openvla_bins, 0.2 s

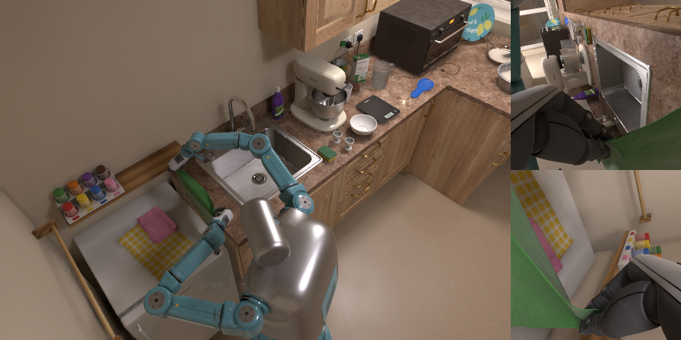R -377 -3 1735, -26 29 92, -78 51 -37, 0, tips 13 39 126, 19 51 126, 5 49 125. L -163 187 1551, -49 -11 86, -78 51 -38, 0, tips 15 -45 125, 25 -51 126, 4 -51 125. Base. Camera 2399, -6 -66 -75

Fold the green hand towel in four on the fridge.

125 134 131 129 129 127 0 128 128 128 128 128 128 128 128 128 125 134 131 131 128 125 0 128 128 128 128 128 128 128 128 128 128 128 128
